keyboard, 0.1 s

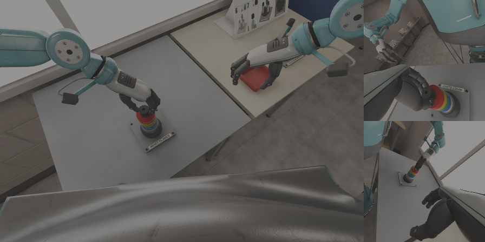R 196 353 299, 0 100 0, -96 0 27, 62, tips 15 8 124, 22 85 125, 4 85 125. L -116 405 240, 0 100 0, -100 0 7, 27, tips 14 -27 125, 22 -70 126, 4 -67 126. Base. Camera 1358, 0 90 44, 100 0 0

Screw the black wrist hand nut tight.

L> e4 x17 thumb 1 -8 -3 index 0 6 -2 middle 0 2 -1
